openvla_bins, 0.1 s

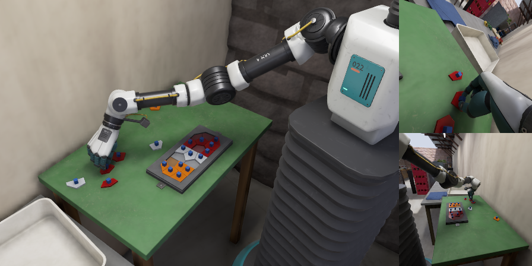R -313 106 1174, -20 71 67, -34 59 -73, 2, tips 15 34 124, 16 58 126, 6 44 74, -10 40 66, -21 39 59. Base. Camera 1726, 3 -77 -64

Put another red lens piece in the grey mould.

128 127 128 128 128 128 0 128 128 128 128 128 128 128 128 128 128 128 128 128 128 128 128 128 128
